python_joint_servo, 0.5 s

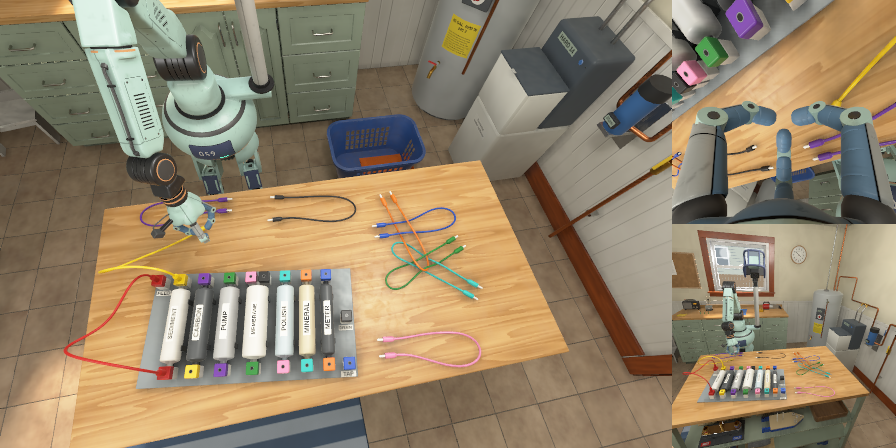R joints 5 21 121 25 22 132, 456 -1 102, 21 13 -97, -91 -34 -25, 20, tips 0 -18 133, 16 9 133, -16 9 133. Torso joints 304. Base. Camera 884 261 937, -42 12 -90, 18 98 4
arm.servo_j([0.084, 0.374, 2.111, 0.438, 0.385, 2.297])
arm.gripper.move(0.020)
arm.move_thumb(0.000, -0.018, 0.133)
arm.move_index(0.016, 0.009, 0.133)
arm.move_middle(-0.016, 0.009, 0.133)
torso.move(0.304)
base.move(0.000, 0.000, 0.000)

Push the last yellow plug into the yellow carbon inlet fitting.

arm.servo_j([0.058, 0.502, 1.996, 0.230, 0.631, 2.464])
arm.move_thumb(0.000, -0.018, 0.132)
arm.move_middle(-0.015, 0.009, 0.133)
